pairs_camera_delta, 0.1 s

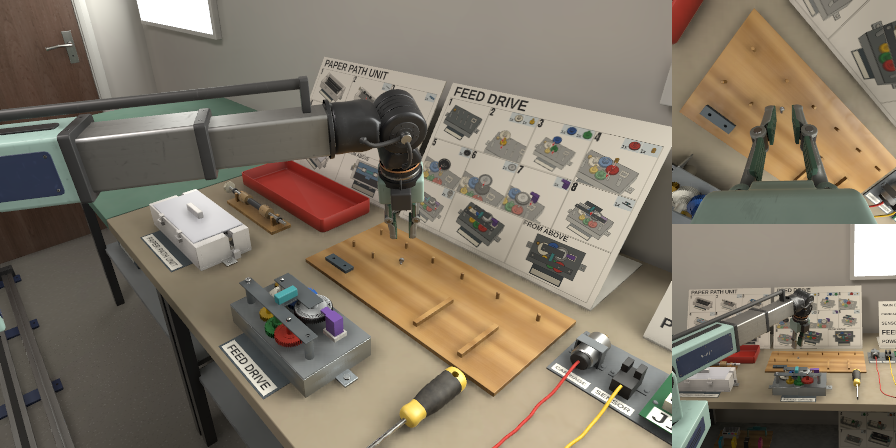R 119 8 848, 13 68 72, 99 -4 -15, 21. Base. Camera 512, -4 -87 -50

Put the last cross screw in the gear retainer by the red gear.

position x=+1 y=+10 z=+7 rotation rx=+4.3 ry=+8.6 rz=+7.9 | base forward=+0 left=+0 turn_left=+0.0
